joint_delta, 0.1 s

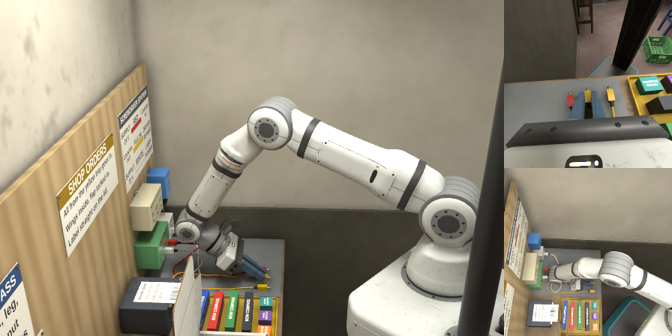R joints -23 65 84 -15 80 -10, 487 115 18, -57 -52 -64, -68 74 0, 12. Torso joints 552. Camera -363 964 856, 65 -64 -41, -70 -71 -1

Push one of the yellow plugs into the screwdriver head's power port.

R500500500500500500488
